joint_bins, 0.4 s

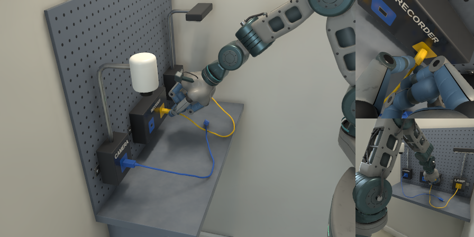R joints 66 -57 18 117 -9 2 81, 648 -171 925, 70 7 -72, 9 -100 0, 3, tips 0 -12 158, -16 0 127, 0 10 158, 23 0 96. Torso joints 536. Base. Camera 208 717 1464, 38 -78 -50, -91 -40 -7

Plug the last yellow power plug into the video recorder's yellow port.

132 125 121 137 127 125 127 0 128 130 127 128 128 128 128 128 127 128 128 128 128 128 128 128
